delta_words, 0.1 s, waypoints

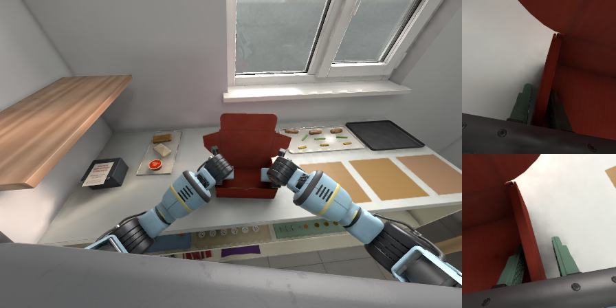R 182 561 397, 12 87 48, 99 -8 -10, 40. L -56 561 411, -9 86 50, 100 9 2, 23. Base. Head 5 46. Camera 588, 0 72 70, 100 0 0

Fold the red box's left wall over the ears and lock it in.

R down 23 tipright 1 L down 21 tipaway 1 tipleft 1 open 1 B500500500 E500499
